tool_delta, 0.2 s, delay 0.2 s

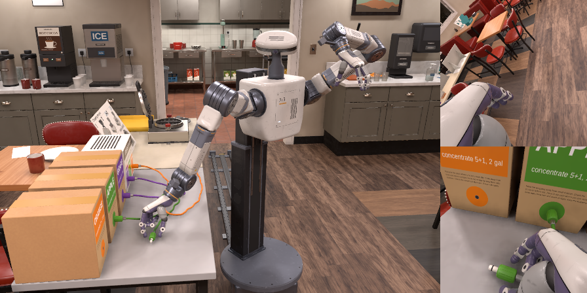R -238 721 1140, 0 87 -50, -100 0 1, 21, tips 15 22 124, 15 73 125, 6 44 74, -10 40 66, -21 39 59. L 513 265 1488, 0 100 0, -63 0 78, 96, tips 15 12 123, 21 -106 124, 4 -106 125, -13 -107 122, -28 -104 102. Base. Camera 739, 0 33 94, 100 0 0

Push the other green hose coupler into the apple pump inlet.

R498500502500500500501t500499501i500499500m500500500r500500500l500500500 L500500500 B500500500
